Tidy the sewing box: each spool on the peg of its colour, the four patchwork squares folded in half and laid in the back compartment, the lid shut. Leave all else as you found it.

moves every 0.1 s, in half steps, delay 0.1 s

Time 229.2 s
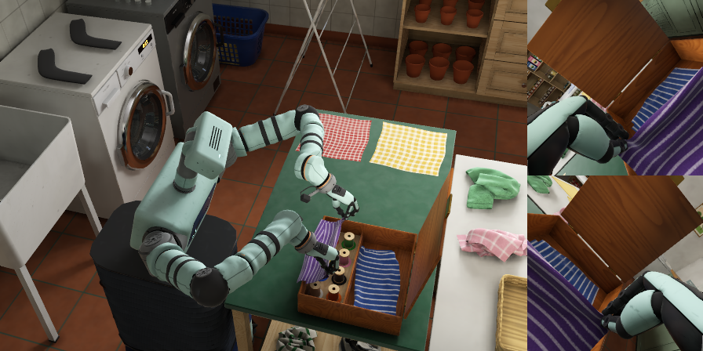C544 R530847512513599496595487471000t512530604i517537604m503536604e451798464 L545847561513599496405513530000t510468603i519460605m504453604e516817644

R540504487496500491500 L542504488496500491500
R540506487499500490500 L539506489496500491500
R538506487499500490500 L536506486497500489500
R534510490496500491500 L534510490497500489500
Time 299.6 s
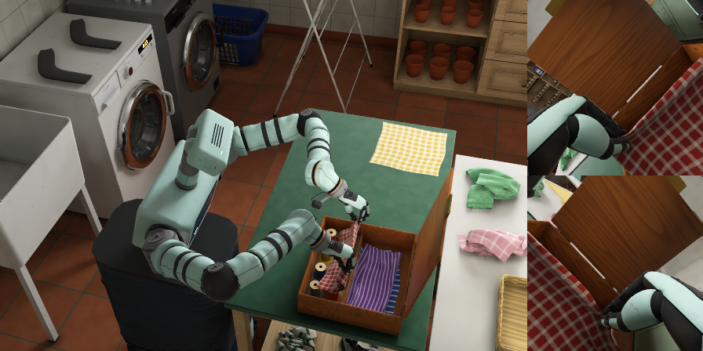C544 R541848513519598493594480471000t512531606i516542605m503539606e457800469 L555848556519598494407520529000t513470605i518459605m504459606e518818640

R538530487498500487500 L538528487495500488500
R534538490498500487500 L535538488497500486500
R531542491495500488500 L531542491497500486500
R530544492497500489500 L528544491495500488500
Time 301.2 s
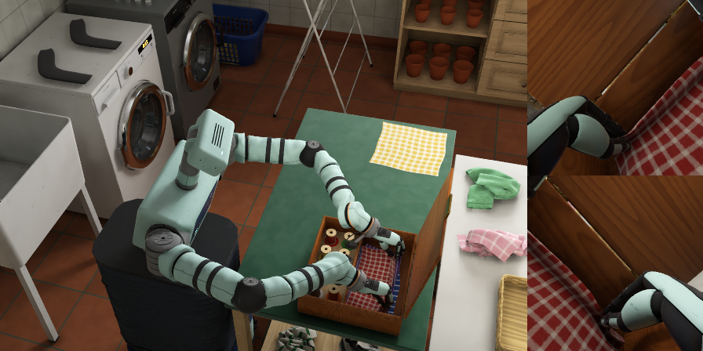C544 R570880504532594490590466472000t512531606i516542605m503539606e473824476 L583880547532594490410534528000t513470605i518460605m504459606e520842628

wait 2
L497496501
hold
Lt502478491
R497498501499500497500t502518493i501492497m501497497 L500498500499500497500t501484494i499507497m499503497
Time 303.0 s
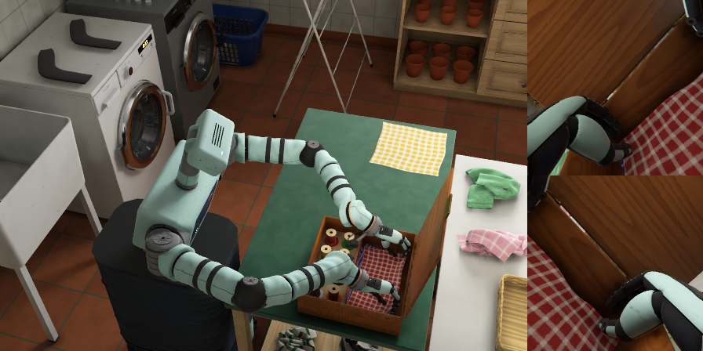C544 R571876503534593489589464472016t513525604i518554605m503554605e473824476 L585876546534593489411536528016t513475605i517446605m503446605e520841628

R492476502501500505500 L492476502e500482496
R486478503503500507500 L485478505502500508500
R484482504504500509500 L483480506503500511500
R488490505 L488490505503500507500
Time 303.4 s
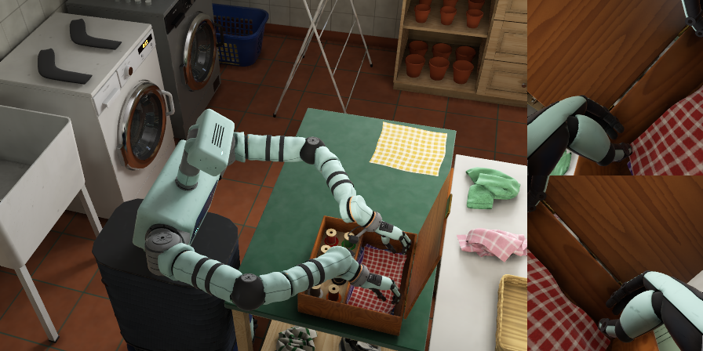C544 R570872504531595491590467472016t513525604i518554605m503554605e472820476 L583872546531595490410533528016t513475605i517447605m503446605e520837628

hold
R497498501499500502500
L497496501
hold
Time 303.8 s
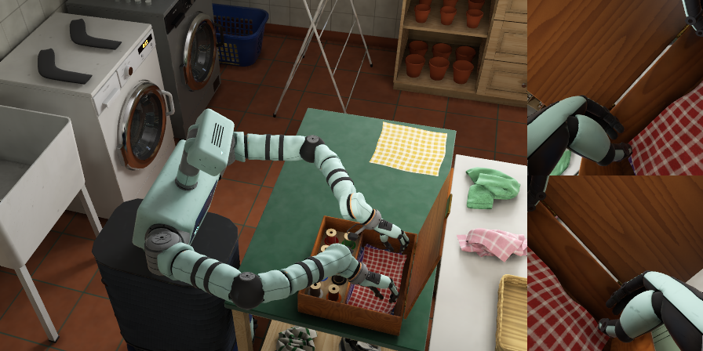C544 R569871504528596491591471471016t513525604i518554605m503554605e472819476 L582871547528596492409529529016t513475605i517447605m503446605e520836628

hold
hold
R489504503504500509500t500503501i500496500m500497500 L491504504501500510500t500498500
R479512504507500516500t500503499i500497499m500498499 L484512507503500518500t501493498i500503499m500502499
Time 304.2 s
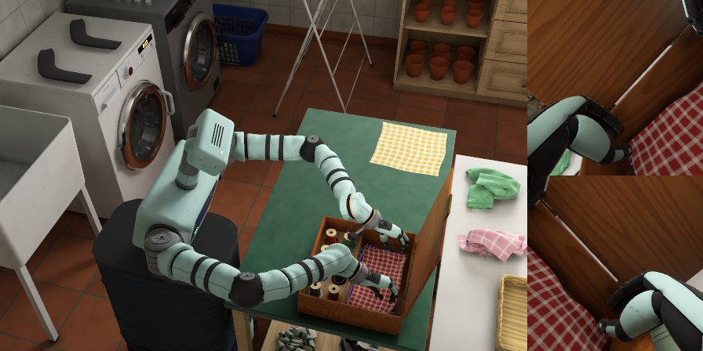C544 R568871504527596491592472471016t513525604i518554605m503554605e472819476 L582871547527596492408528529016t513475605i517447605m503446605e520836628

R476516502505498512500t500501500i500498500m500498500 L483518509505500512500t500497500i500502500m500503500
R476522502t500502500i500498500 L483522509t500496499m500501500
R481526500t501508498i500494498m500497499 L484526507t501492498i500505499m500503499
R487526502t500499500i500499500m500499500 L488526505t500501500i500499500m500501500
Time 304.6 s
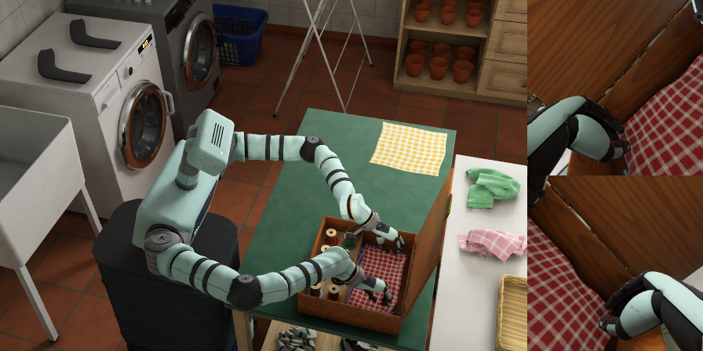C544 R563876504520598494594479472011t513528604i518551605m503551605e471819475 L578876549520598494407521529009t513471604i517448605m503448605e520837629

R492522502t500506498i500496499m500497499 L493522503t500495499i500503499m500503499
R495518501t499497501i500503501m500500501 L497518501t499505502i500499501m500500501
R499512502t500503500i500499500m500499500 L500512500t500499500i500502500m500501500
R502506501t500497502i500503501m500501501 L500508500t500504501i500499501m500499501
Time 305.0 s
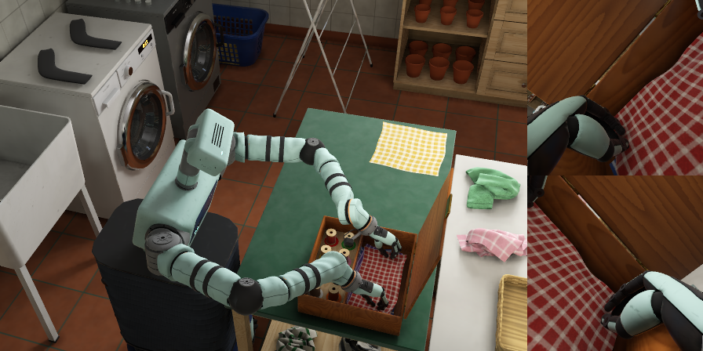C544 R562882505520598494594479471005t513531603i518548605m503549605e471822474 L578882549520598494407521529006t513469604i517450605m503450605e520840630

R505500499t500498501 L504502500
R507498497 L508498498
R507496497 L508496498
R508496498 L508496498
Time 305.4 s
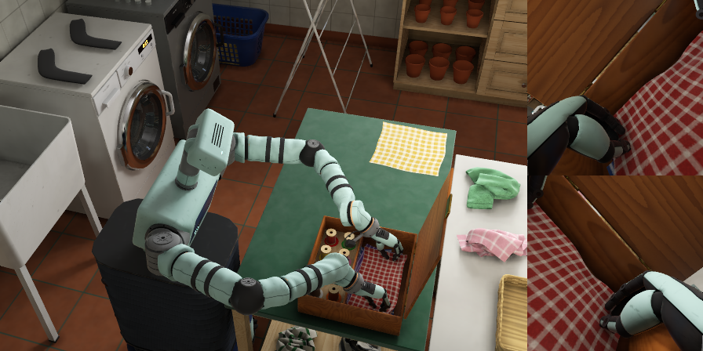C544 R564883504520598494594480471009t513529605i518550605m503550606e471823475 L579883548520598494407521529009t513471604i517450605m503449605e520841628

R508496498 L508496498
R508498498 L508496498
hold
hold
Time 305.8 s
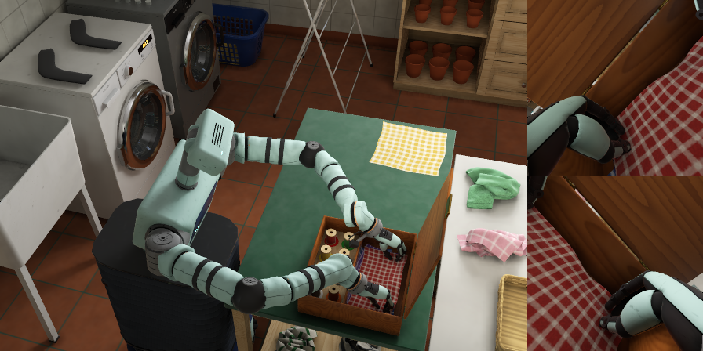C544 R566883503520598494594480471009t513529605i518550605m503550606e472824476 L581883548520598494407521529009t513471604i517450605m503449605e520841627

hold
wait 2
R496496500
hold
hold
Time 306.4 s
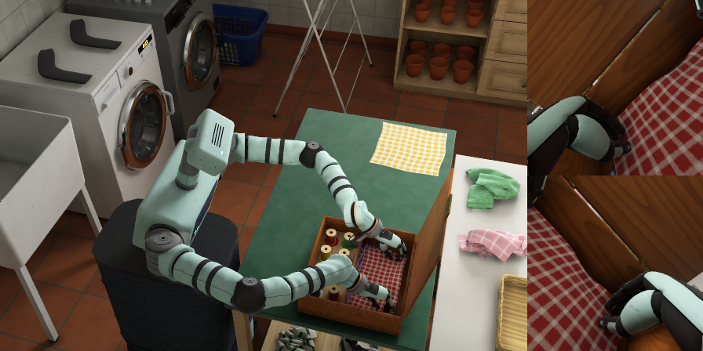C544 R566883503520598494594479471009t513529605i518550605m503550606e472824476 L582883548520598494407521529009t513471604i517450605m503449605e520841627

hold
R492496502498502496500 L492496502498500496500
R486496503497502493500 L486496503497500493500
R485496505499500495500 L485498505
R487498506 L485498505
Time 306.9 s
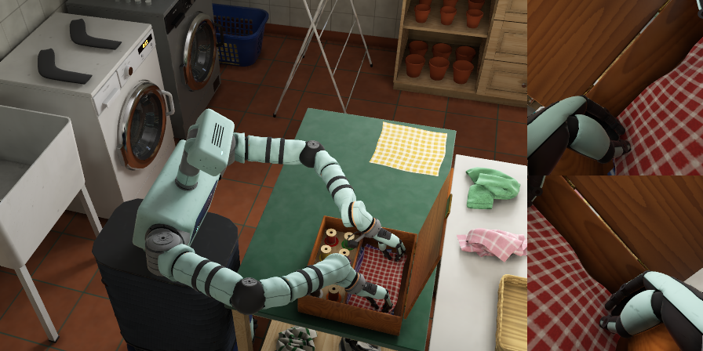C544 R565883503522597493593477471009t513529605i518550605m503550606e472824475 L580883548523597493407524529009t513471604i517450605m503449606e520841628

R491498504 L488498505
R493498500 L492500502
R495500501
L497498501
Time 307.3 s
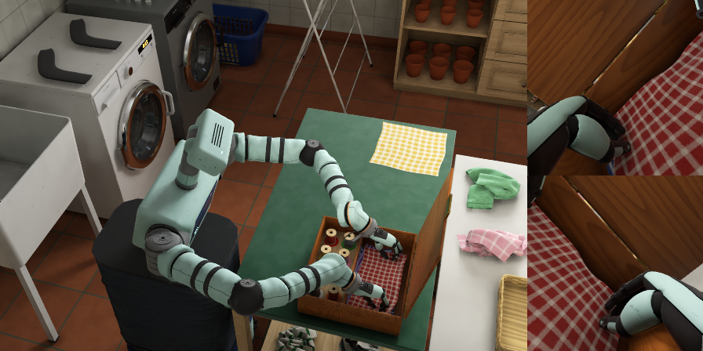C544 R563883504523597493593476471009t513529605i518550605m503550606e471823474 L578883549523597492407524529009t513471604i517450605m503449606e520842630

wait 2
Rt500499500
hold
L497498501
R497498501
L499498502
Lt499501501
R500498500
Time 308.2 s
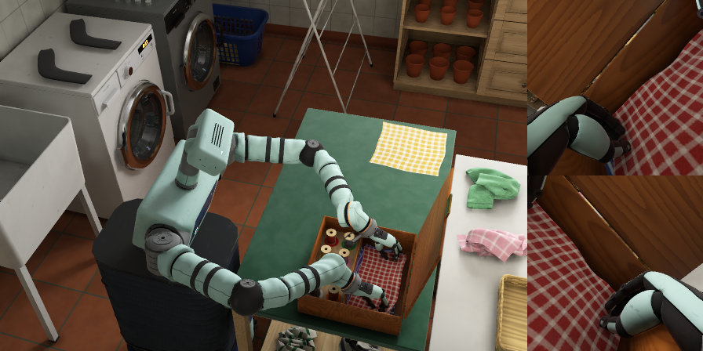C544 R563883504523597493593476471009t513529604i518550605m503550606e471824474 L578883549523597492407524529009t513471604i517450605m503449606e520842630

L497498501
R497498501
Rt500499500 Lt500502500
L499500502
hold
Rt500498501 Lt500503500
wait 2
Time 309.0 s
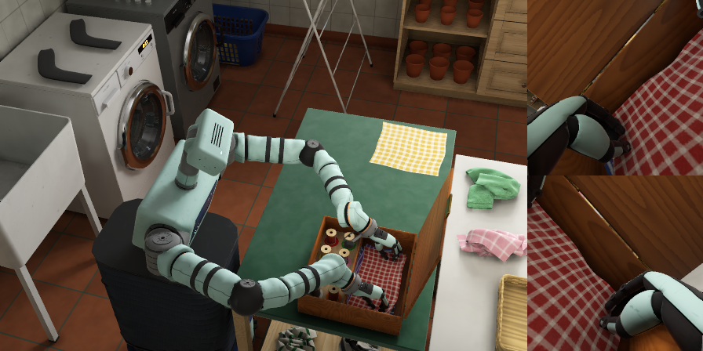C544 R563883504523597493593476471009t513529604i518550605m503550606e471824474 L578884549523597492407524529009t513471604i517450605m503449606e520842629

R500498500 L500498500
R503498499 L502498501
R505500499 L504498500
R505500499 L505498499t499502501
R508500498 L507498497
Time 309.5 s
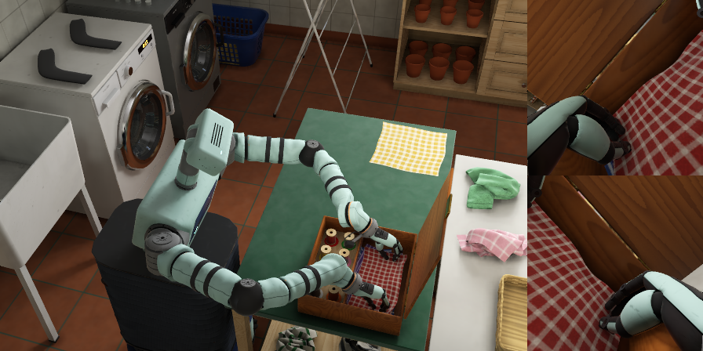C544 R564883504523597493593476471010t513528605i518550605m503550606e471824475 L579884549523597492407524529010t513472604i517450605m503449606e520842629

R508500498 L508500498
R508500498 L508500498
R508500498t500499500 L507500497t500499500
hold
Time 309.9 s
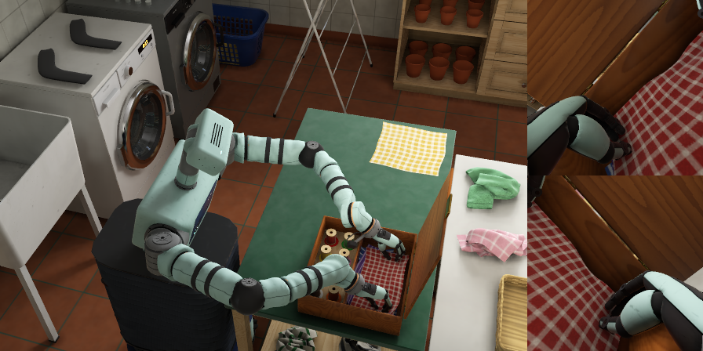C544 R566883503523597493593476471010t513528605i518550605m503550606e472825475 L581883548523597492407524529011t512474605i517450605m503449606e520842628

L500500500
hold
Lt500499500
hold
Rt500500499
hold
Lt501500500
R497498501 Lt501500499
R495498501t500500501 L495498501
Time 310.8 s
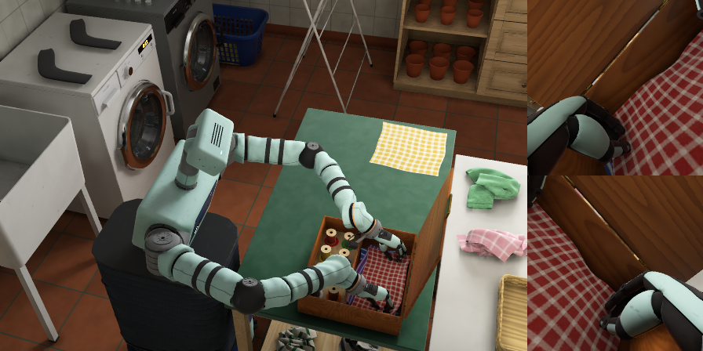C544 R566883503523597493593476471009t513528604i518550605m503550606e472825476 L582883548523597493407524529009t512471605i517450605m503449606e520842627

R495498501t500501500i500498499m500498499 L491498504
R492498502t500505499i500495498m500497499 L491498504t501501500
R489498503t501507498i500493498m500495499 L489498503t500502501
R491496504t500505499i500495499m500497499 L489496503
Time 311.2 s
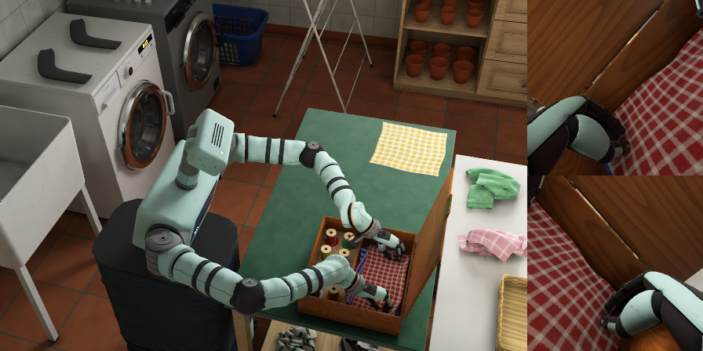C544 R565883503523597493593476471005t513531603i518548605m503549605e472824475 L581884548523597493407524529008t513470603i517450605m503449606e520842628

R491496504t500501500i500498500 L489496503t500503501
R491496504t500499501 L488498505
R493496503t499494502i500506501m500505501 L491498504
R495496501 L493498503
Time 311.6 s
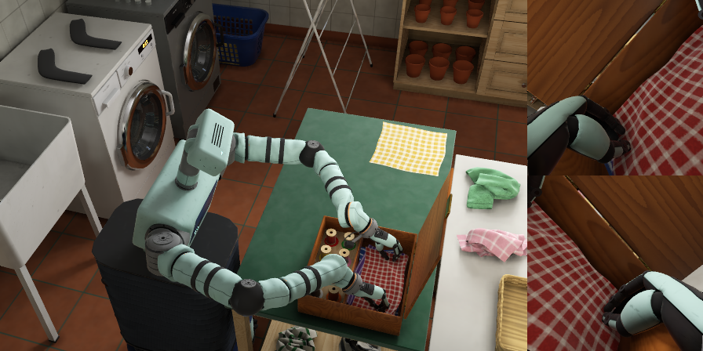C544 R564883504523597493593476471000t513534603i518545604m503546604e471824474 L579884549523597492407524529008t513471604i517450605m503449606e520843630

R497494501i500505501 L495494501t499503501
R497488501 L497488501
R500482500 L503482499
R503478499 L505476499t500499500
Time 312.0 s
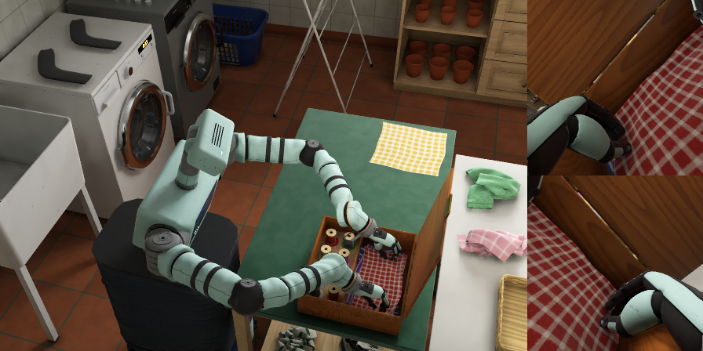C544 R563882504523597493593476471009t512529604i518550605m503550605e471823474 L578883549523597493407524529011t513473605i517450605m503449606e520842630

R508478498 L508476498
R511480497 L511480497
R505486499 L507488497
hold
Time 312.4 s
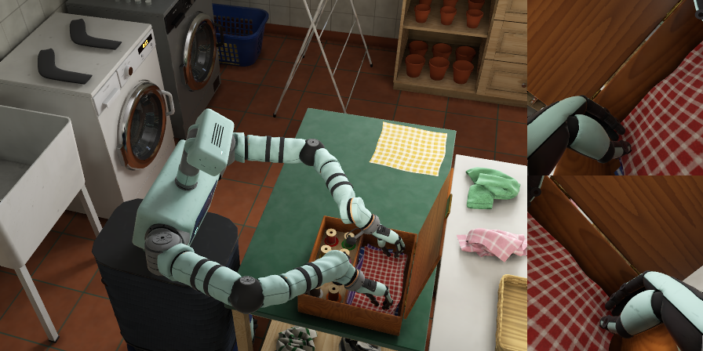C544 R565878504523597493593476471009t512529605i518550605m503551605e471822475 L580879548523597493407524529010t513472605i517450605m503449606e520840628

L497496501
hold
R497496501 L496496502
R495492497502500504500 L495490504502500504500
R491488495502500508500 L491486507502500508500
